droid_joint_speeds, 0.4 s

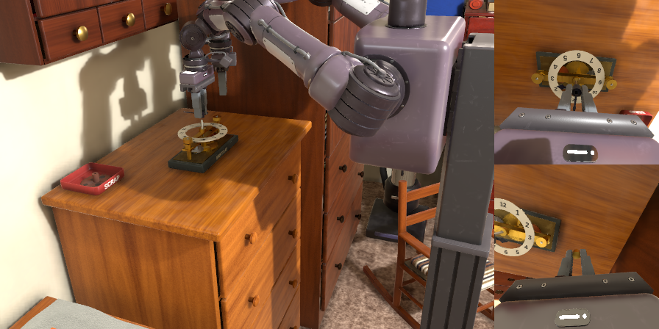R joints 121 17 -132 61 -77 41 102, 619 -212 139, 0 0 -100, 43 -90 0, 15. L joints 118 -15 -131 47 -72 53 -26, 591 -37 130, -1 0 -100, -7 100 0, 17. Torso joints 762. Base. Camera -125 1020 574, 43 -79 -43, -89 -46 -4

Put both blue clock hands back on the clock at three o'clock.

[0.00, 0.00, 0.00, 0.00, 0.00, 0.00, 0.00, 1.00, -0.03, 0.05, 0.07, 0.07, 0.03, -0.12, 0.05, 0.94, 0.000, 0.000, 0.000, 0.000]
